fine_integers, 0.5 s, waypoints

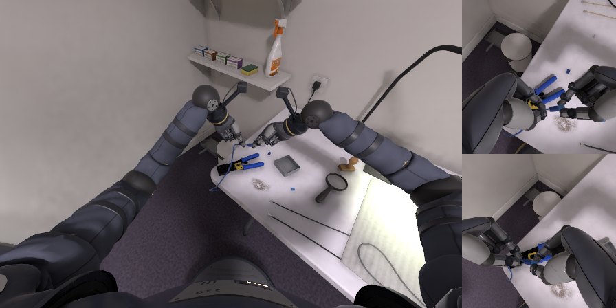R 524 -69 915, -25 70 -67, 89 -11 -45, 0, tips 15 39 124, 16 55 125, 7 45 63, -10 42 57, -22 42 51. L 529 -24 915, -34 -55 -76, -88 -10 47, 0, tips 14 -41 124, 17 -53 125, 6 -45 63, -10 -42 56, -22 -42 51. Base. Head 2 50. Camera 128 3 1323, 65 3 -76, 4 -100 0
52431,-6936,91534,-18723,-13796,-2929,0,1527,3877,12430,1611,5531,12538,658,4491,6302,-975,4225,5659,-2198,4194,5132,52933,-2406,91477,19273,-14966,877,0,1393,-4134,12365,1661,-5252,12515,621,-4478,6278,-1005,-4201,5620,-2177,-4160,5123,0,0,0,415,8652

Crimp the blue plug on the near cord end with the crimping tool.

52414,-7153,91556,-18727,-13793,-2929,0,1701,5593,11761,1901,3889,11872,653,4491,6331,-982,4241,5645,-2169,4196,5123,52934,-2397,91483,19271,-14968,874,0,1751,-5946,11598,2029,-3446,11693,619,-4472,6257,-1051,-4152,5671,-2124,-4116,5156,0,0,-3,410,8653
